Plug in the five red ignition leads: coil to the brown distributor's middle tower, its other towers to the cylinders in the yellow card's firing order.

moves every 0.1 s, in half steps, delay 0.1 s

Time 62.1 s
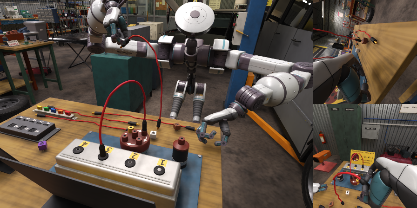C528 R465541450544588484464501407003t525541634i527572635m509556578e399559563 L559628394478576439594500466014t524466633i526418636m509446593e690576472

R455534517502500504500 L463470530502484497500
R455536517502500504500e489516542 L454474538506474495500
R454538518e489516544 L449476542508466493500
R453540520502500504500e491514546 L446476542509462492500
R451546519502500507500 L448480543509462492500
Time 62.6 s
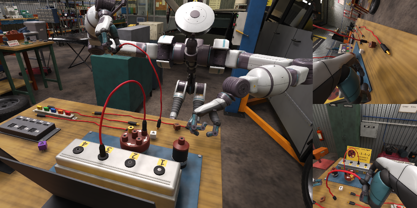C528 R453551454541590485464501407003t525541634i527572635m509556578e396564574 L550621401492579439599497484014t524466633i526418636m509446593e684569468

R451550519504500511500 L445478544508462493500e431472461
R448554519506500512500 L445478544505460494500e424468461
R447556521506500512500 L444480545505460494500e414464461
R446558522504500511500 L447482545503462492500
R446558522504500511500 L448482543503462492500
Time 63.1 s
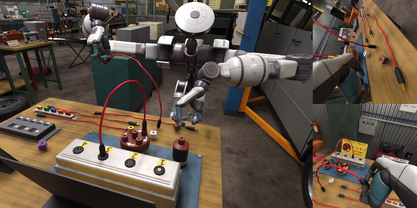C528 R440564460533594488464501407003t525541634i527572635m509556578e394568585 L537616413517582446598492519014t524466633i526418636m509446593e666562458

R447558521503500512500 L451484543502460491500
R448558519505500514500 L453484540499460492500
R447558521506500512500 L455486537498462493500e400466480
R446558522504500511500 L461488533496462495500e402464487
R449556522503500512500 L467488528495462494500e403474490
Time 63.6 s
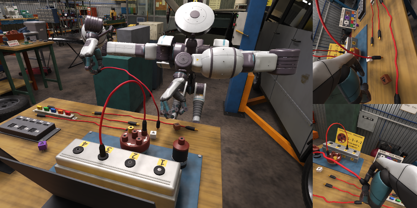C528 R425580465523597493464502407003t525541634i527572635m509556578e393572596 L525612424539581457585486551014t524466633i526418636m509446593e640554450

R449558522505500514500 L472492524494462495500e412478494
R450554520504500511500t501509496i502490494m500500501 L476492519490462497500e420480498
R450560520504500508500t501508497i502491495 L482498514488462499500
R450552517503500510500t501509496i502490494 L484494508487462500500e430482503
R451552519503500510500t501508497i501491495 L488500506489464502500e437462511
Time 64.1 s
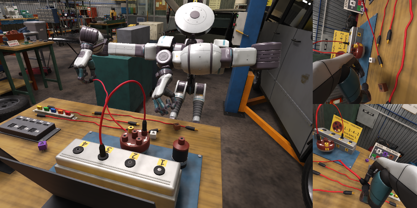C528 R411595471513599496464501407003t525541634i528572635m509556578e394575605 L519609430554578467562490578014t524466633i526418636m509446593e618548449

R457546518503500510500t501509496i501490494 L493502502488468503500e446464512
R462542517503500510500t501508497i501491495 L496504502488474503500e459468512
R474530511502500507500 L496504499493480502500e467474511
R484518505501500506500 L497504498496486502500e476478509
hold
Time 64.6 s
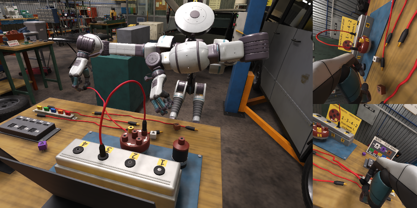C528 R400607475506600499464501407003t525541634i527572635m509556579e394576612 L517610431560577476539499592014t524466633i526418636m509446593e605540451

L498502499
hold
hold
hold
hold
R511490508 L494502501
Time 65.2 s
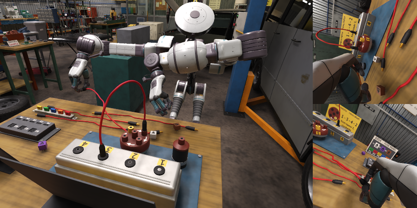C528 R399608476504600499463501407003t525541634i527572635m509556579e394576612 L517610431560577477536500593014t524466633i526418636m509446593e604539452

R524480518503500500500 L489504502
R537468530507504500500 L482506501
R550464537513506500500 L474508501
R559466541521508498500t501510496i502489494 L472510501500504500500e476502502
R562470544530512497500t501512495i502488493 L470512503499508502500e475500504
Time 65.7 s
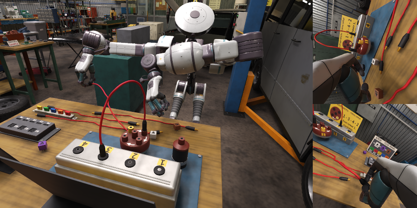C528 R408601483504600505461506408003t525541634i527572635m509556579e395575613 L512612431560577477536500593014t524466633i526418636m509446593e600541452

R564476548534516498500t501514494i503486492 L468512503499510502500
R568482553536516499500t501516493i503485491 L468514503499510502500
R566490562532516501500t502517492i504483490 L462516504499512502500
R566496572526516502500t502518491i504482489 L458520506500514500500
R554506585512518504500 L456524505498516499500
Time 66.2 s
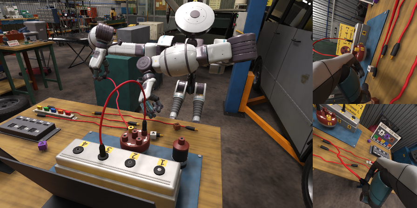C528 R425597498507595530449530419003t525541634i527572635m509556579e394574604 L503616432557577471545501589014t524466633i526418636m509446593e594542452

R539512591499518504500 L458528503499516502500e473512503
R519516589484514505500 L466530502499514502500e482510501
R503518577474512505500 L476528499499514502500
R489516564468510506500e539508646 L484526498500512500500
R482514554468508503500 L491524496500508500500
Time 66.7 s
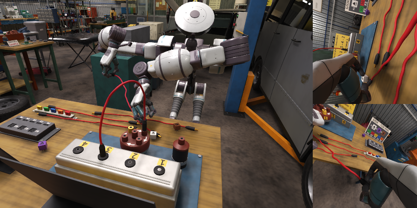C528 R431600519505598519437518425003t525541634i527572635m509556579e397573625 L494623432553576463556501583014t524466633i526418636m509446593e588545453

R479512549470504503500t502515493i503485491m500500499 L494522495
R477510545476504502500t501511496i502489494 L494518495500504500500
R477508538486502499500t501510496 L495512496
R480506527t501508497i502491495 L500506497
R488502513498500499500 L501504498
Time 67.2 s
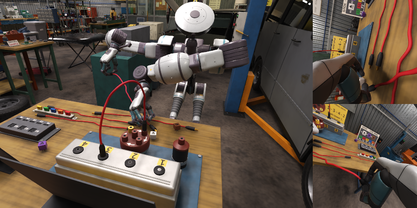C528 R425603530504600499434502425003t525541634i527572635m509556578e412577659 L492628430552576461559501581014t524466633i526418636m509446593e587549452

hold
R500500500m500500501
hold
hold
hold
L503498502502504501500
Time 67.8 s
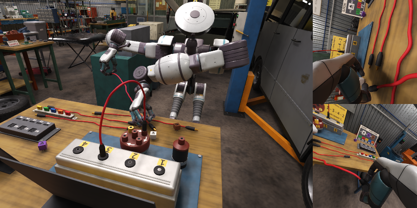C528 R424603531504600498434501425003t525541634i527572635m509556579e412577660 L492628430552576461559501581014t524466633i526418636m509446593e587549452

L504498505502510501500
L505498506500518500500
L505500506501524498500e534490495
L510498507503530500500e546486495
L515498506502532501500e556484495
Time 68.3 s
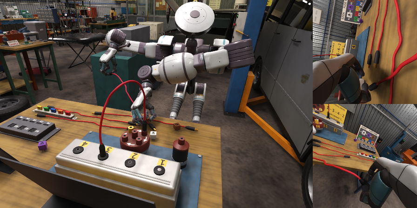C528 R424603531504600498434501425003t525541634i527572635m509556579e412577660 L493628431546576455570500571014t524466633i526418636m509446593e592548451

L519500504499530502500e558494493
L519500504499524502500e552498494
L516502505502518501500e540496497
L514504505502512501500e530502497
L508502503e516500499
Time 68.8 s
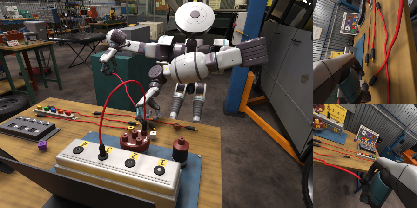C528 R425603531504600498434501425003t525541634i527572635m509556579e412577660 L497628433534577445584501554014t524466633i526418636m509446593e605546450

Le506502499
hold
hold
hold
L500506500
L500516497498500499500
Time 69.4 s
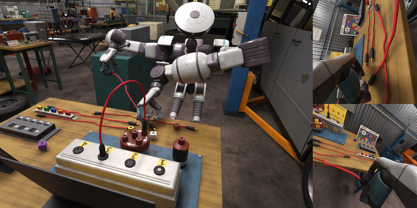C528 R424603531504600498434501425003t525541634i527572635m509556579e412577660 L497628433533577445585501553014t524466633i526418636m509446593e607546450

L498524496
L500528497500498497500
L500528500
L500524500
L500518500
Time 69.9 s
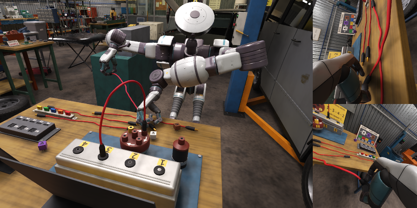C528 R424603531504600499434501425003t525541634i527572635m509556579e412577660 L497634432535576445585500553014t524466633i526418636m509446593e605549449

L500512500e494500501
L500508500
hold
hold
hold
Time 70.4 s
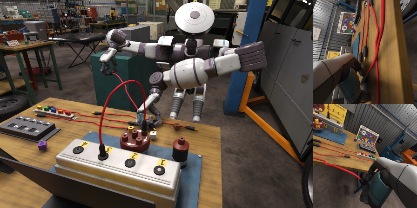C528 R425603531504600498434501425003t525541634i527572635m509556579e412577660 L497636432534576445584501554014t524466633i526418635m509446593e604550449

Lt500498500i501503500
Lt500496500i501505500
hold
Lt500497500i501505500
Lt500503500i500504501
Lt500503500i500504501
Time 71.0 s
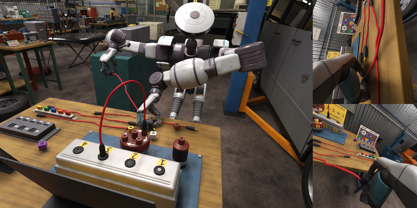C528 R424603531504600498434501425003t525541634i527572635m509556579e412577660 L497636432534576445585501553008t524463633i526422635m509446593e604550449

Li500504501
Li501505500
Li501505500
Li501505500
Li500505500
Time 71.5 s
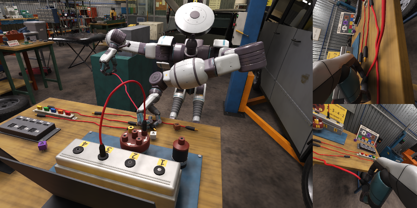C528 R424603531504600498434501425003t525541634i527572635m509556579e412577660 L497636432534576445585501553008t524466633i527428635m509446593e604550449

hold
Lt500496499i500502499
Lt501489496i502508496m500500497
Lt502483493i503513492m500501496
Lt502483493i503516491
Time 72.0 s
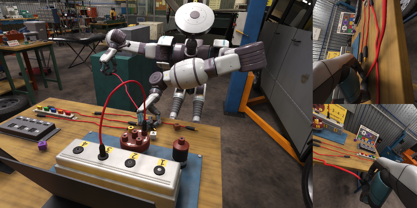C528 R425603531504600498434501425003t525541634i527572635m509556579e412577660 L497636432534576445584501553005t524464633i527430635m509446592e604550449

L502506501t502482492i503518490m500500496
Lm500500496
Lt502482492m500500496
Lm500500496
hold
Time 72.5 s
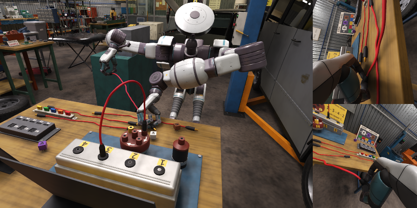C528 R425603531504600498434501425003t525541634i527572635m509556579e412577660 L497636432534576445585500553004t524463633i527430635m509446585e604550449

R500498493 L503496500m500500496
R500492483 L508480503
R502486464497500498500 L514460508t502483493m500499497
R504482438494498495500 L522446514t502487494i503513492m500499497e527462507
R506480415492496491500 L528444516504498505500t502491497i502510495
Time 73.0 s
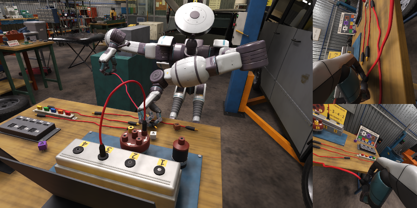C528 R425601527505600498434501425003t525541634i527572635m509556579e410577656 L498632433535576445585500553004t524463633i527431636m509446580e606548449

R507480400487496488500 L530446510507496510500t502492497m500499498
R508484396484496485500t501509496i502490494 L533454499514496518500t502490496i501511494m500499500
R509484394482496484500 L533454492518494523500t502491496i502510494e585498503
R509484394484496485500t501511495i502488493 L532456487521494526500e588504506
R509486394484496485500t502513495i502487493 L528458483523494527500e588514506
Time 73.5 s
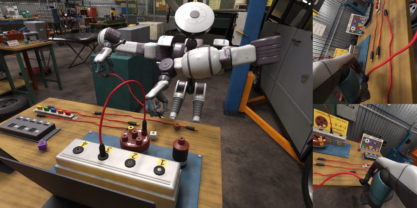C528 R427597501516598487437500423003t524541634i528572635m509556579e400574635 L506619435526584452583506556005t524463633i527431636m509444578e622543450

R509490394485496484500t502515494i502485491 L525464476523494527500t502490496i502511494e587518507
R510490393485498484500t502516493i503484490 L524464468523492527500t502488495i502513492
R510492393484498485500t503518492i504482489 L520468463521492526500t502486494i502514491
R509492394482498484500e488500426 L517468458521494526500t502490496i500511494
R509494394483498482500e491496428 L513470452521494526500t502492497i499509494
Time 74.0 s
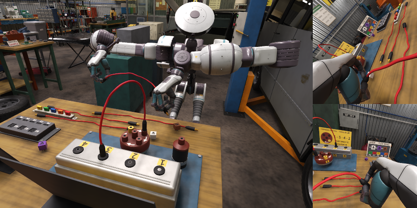C528 R430593473531592476439500421003t524541634i527572635m509556579e395575613 L512609429507595471577513562004t524462633i530431636m509444578e643548452

R509494394483498482500 L509470447521494526500
R510496393485500484500 L507476443522494524500
R510498393483500482500 L503478440522494524500t502491496i502510494
R508500392483500482500 L499478437521494526500t502492497e519526502
R507502393482500481500 L495480436521494526500t502491496e508522499
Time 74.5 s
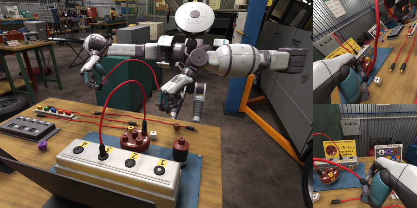C528 R434592444545582466441499420002t524541634i527572635m509556579e393576593 L513602416487599490570516569005t524463633i528431636m509444578e654555454

R507502393483500480500e506510428 L489480434522494524500t502492497e500522493
R507504393483500480500e509512427 L486486432523494522500e492528491
R506504392481502478500e513518425 L481488431522492524500e482530487
R506508392481502478500e516526425 L476492432522492524500t501491496e474530485
R504510394480502477500e519530424 L471494436523492522500t501489496i501512493
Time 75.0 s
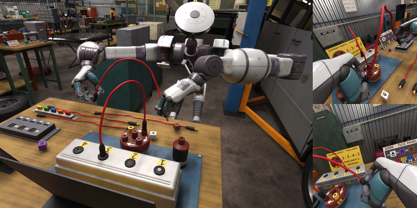C528 R436592416559567456441498419002t524541634i527572635m509556579e396579572 L510597400466594509563515576005t525463633i528431636m509444578e653561452

R503510392481504476500e523532422 L467496438523490522500i501511493
R500512393479504474500e527536420 L464500441525490523500i502512493
R500514393477504473500e531542421 L461504446527490525500t502487495i503514492
R499516394479504474500e538548419 L457508453527488525500t502485494i503515491
R498516399481504476500e544548418 L454510461527488525500t503483493i504517490
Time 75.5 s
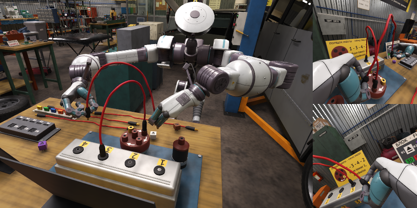C528 R438594387571544445440498420002t524541634i527572635m509556579e402588551 L500596385447581526554508584005t524463634i527431636m509444578e642571448

R496514405484506481500 L455512469523490520500t503481492i503518488
R494514414488506489500 L457514481516492515500
R494514431494504495500 L464510491510494510500t503483492i504517489
R495514454 L474508498t502485493i503515490
R495506474 L484504501t501489495i502512493m500500499
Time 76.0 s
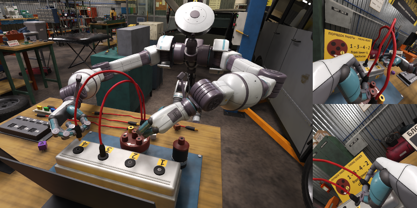C528 R438598363575528440438499421002t524541634i527572635m509556579e415599530 L488598378433565536547500588005t525463634i527431636m509444578e631579446

R497504490t503516493i504483490 L493502502t501492497i501509495
Rt502512495i503487492m500500499
Rt502508497i502491495m500500498 Lm500500501
Rm500500499
hold
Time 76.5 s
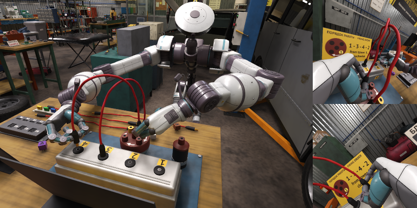C528 R438599360575528439437498422003t524541634i527572635m509556578e418600527 L486599378433565535547500588005t525463634i527431636m509444577e629580446

Rt501508497m500500501
hold
hold
hold
hold
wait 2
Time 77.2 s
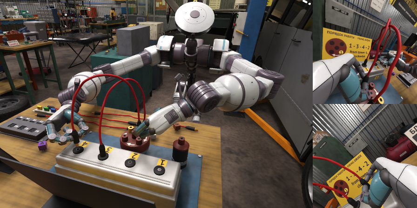C528 R437599360575528439437498422003t524541634i527572635m509556578e417600527 L486599378433565535547501588005t525463634i527431636m509444578e630580446

R498500499502500501500 L498502499500500503500
R497504500503500502500 L497506498500500507500
R499506502503500502500 L497508498500500507500
R499508502505500504500
R499506502 L500504500
R499506502 L500508500
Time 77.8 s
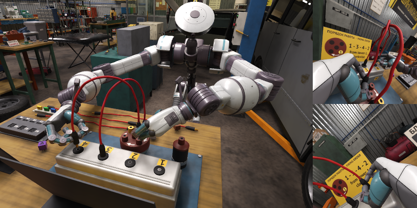C528 R437600360574530440437499422003t524541634i527572635m509556578e417599527 L485600377430562535547502588005t525463634i527431636m509444578e630583446

R500510500 L500512500
R500512500 L500512500
R500512500 L500510500
R500512500 L500510500
R500510500 L499510502
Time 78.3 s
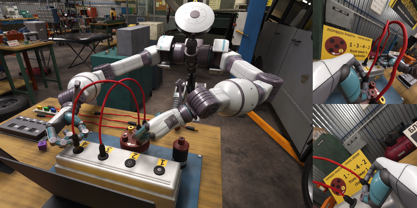C528 R437603360574531440437499422003t524541634i527573635m509556578e417600527 L485602377430562535547502588005t525463634i527431636m509444578e630584446

R500512500 L500512500
R500514500 L500514500
R500516500t502509497i502490494 L500516500t500490496i502511493
R501520498t501511496i502488493 L500520500t501488495i503512492
R500522497t501513495i502486492 L498524499t501486494i503514491
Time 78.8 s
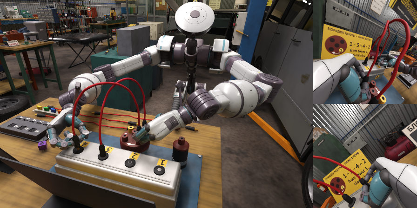C528 R437604361574531440437499422003t525541634i527573635m509556578e418602527 L486604378430562535546503588005t525463634i527431636m509444578e630585446

R500524497t501515493i502484490e500504500 L498524499t501484494i503516490
R501520498t502517492i504483489e500504500 L498520499t501483493i502517489
R501524498t502518492i504482489e502506501 L496524499t501481492i502518488
R501528498e502510501 L497528500i503518489
R501532498e500510503 L498532499
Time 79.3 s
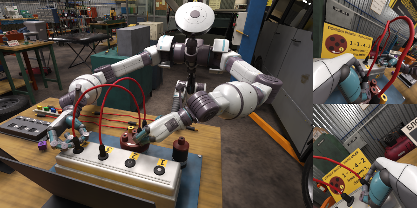C528 R437606361574531440437498422003t526541634i527573635m509556578e418603527 L486606378430562535546503589005t526463633i527431635m509444578e630587446

R501536498t501519490i504483490e500512503 L497536500t501481491i504518490
R500538497e502512501 L497540500
R500536497e502514501 L500536500
R500540497e502514501 L500542500
R500544497e501514506 L498546499
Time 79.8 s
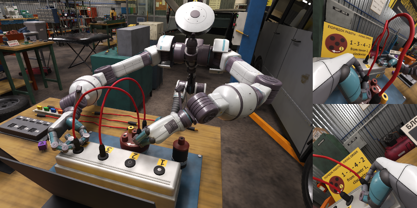C528 R437607361574530440437498422002t526542634i527573635m509556578e418604527 L486607378429562534546504588005t526463633i527430635m509444578e630588446

R498510493501500498500 L498508493500500500500
R498508493503500500500
hold
R500510497
hold
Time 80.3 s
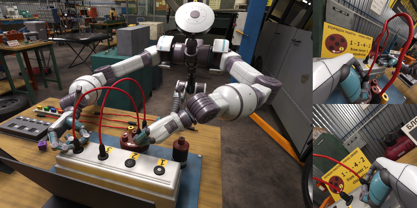C528 R437607361574531440437498422002t527542634i527573635m509556578e418603527 L486607377429562534546504588005t527463634i527431635m509444578e630588446

hold
R501506498 L498506496
R501504498 L498502496
hold
R501502498501498498500
hold
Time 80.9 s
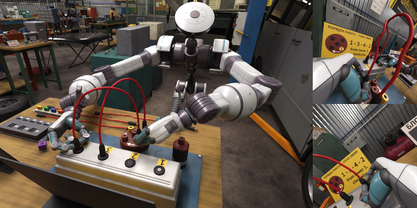C528 R437607361574531440437498422002t526542634i527573635m509556578e418603527 L485607377429562534546504589005t527463634i527431636m509444578e630588446

Rt500517491i503484491
Rt500514493i502486493
Rt501511495i502489495 Lt500485493i503513492
Rt500504498i501496498 L498502496t500495498i501505498
R500502497t500499500i501500500 L498500496t500501500i499500500
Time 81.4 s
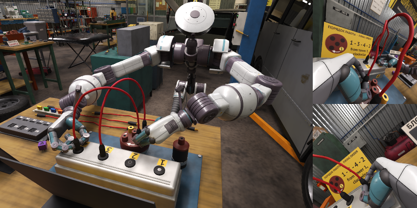C528 R437607361574531440438499422002t525542634i527573635m509556578e418603527 L486607377429562534546504589005t527463634i529432635m509444578e630588446

Ri500501500 L498498496i498499500
R498502499 Lt500501500i499499500
R500500500t500499500i499501500 Lt500501499i500498499
Rt500497500i499503500 L500498497t500503499i499496500
R492500507t500493501i499508500m500499504 L512490494t499505499i499492500m500501504
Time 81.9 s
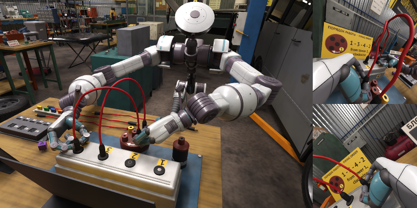C528 R437607361574531441438499422006t525539634i527575635m509556578e418603527 L485606377429562534546504589009t527466634i527430635m509444578e630588446

R483500520500500503500t499493500i499509500m500498509 L527484490501500498500t498507500i499489500m500502508
R475496541504498511500t499497500i499505500m500498509 L545476493498498493500t498503500m500502509e532470501
R473492557507496520500t499500499i500501500m500500509 L552472501495498486500t498498500m500500509
R474490565510494527500 L550474507493498482500t499496500
R481492563512494534500m500501504e464454548 L542486514493498480500t499496500m500499504
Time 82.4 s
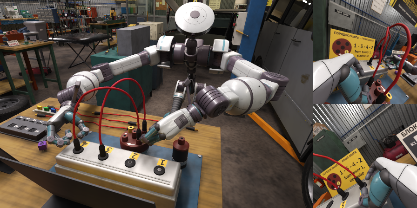C528 R432607370571540443439495421014t524534634i526583635m509554590e413601534 L495601375433567532545503589018t525471634i526418635m509446590e636583447

R484498558514492535500m500500502e469452542 L537494517492496477500t500496500
R487500558514492535500 L534496521492496477500
R489504562514492535500m500500501 L535500526492496477500m500500501
R491502563514492535500 L536500529491498478500
R492504564514492535500 L536502532491498478500
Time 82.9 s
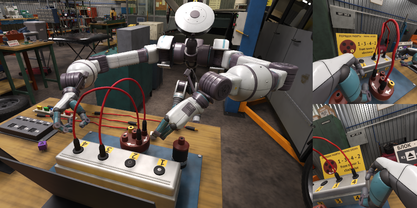C528 R427608388556569454448486416014t524534633i526582635m509554593e403589549 L506601382447582523542501591014t524466634i526418635m509445593e646569449

R494508565514492535500 L537504535492498477500e524458511
R495510566515492536500 L536504539492498477500
R496510569517492535500e485472541 L537506540492498477500
R499510569515492534500e486474539 L538510543492500477500
R499512569515492534500e487478540 L538510543492500477500
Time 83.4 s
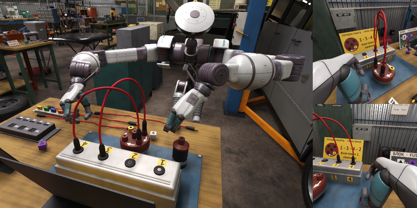C528 R425611404535587465458482411014t524534633i526582635m509554593e399583558 L515603390462591516540500592014t524466634i526418635m509445593e652562452

R499514569515492534500e489482539 L535514546492500477500
R500514567515492534500e490484537 L534512548492498477500
R500518567517492535500e491486536 L537516547491498476500
R500516567515492536500 L536514549491500476500
R501516566515492536500 L535518551491500476500
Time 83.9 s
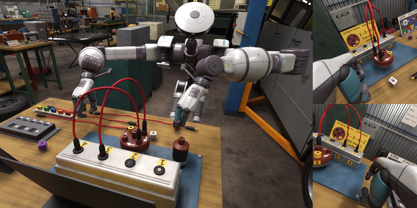C528 R423615423508597478470482406014t524534633i526582635m509554593e396579569 L526607402482598508538500592014t524466634i526418635m509445593e657555455

R501518566515492534500 L535520551492500477500e504474508
R501520566516492532500 L533520549491500476500
R499520564517492535500 L531520548491500476500
R500518560517492535500 L529524549491500476500
R500518557515492534500 L527526547491500476500
